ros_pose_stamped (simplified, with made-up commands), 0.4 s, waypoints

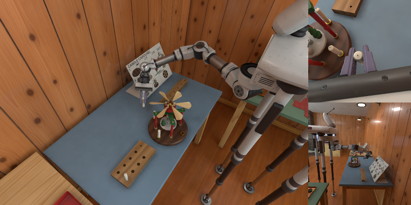R 760 204 150, -36 62 -70, 87 50 1, 15. Base. Camera 228 832 990, 40 -57 -72, -81 -58 0
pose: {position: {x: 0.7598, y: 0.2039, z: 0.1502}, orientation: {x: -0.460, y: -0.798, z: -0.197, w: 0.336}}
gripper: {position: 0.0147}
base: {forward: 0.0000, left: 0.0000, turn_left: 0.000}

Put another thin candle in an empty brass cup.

pose: {position: {x: 0.6581, y: 0.1059, z: 0.1296}, orientation: {x: -0.459, y: -0.798, z: -0.195, w: 0.338}}
gripper: {position: 0.0005}
base: {forward: 0.0000, left: 0.0001, turn_left: 0.000}
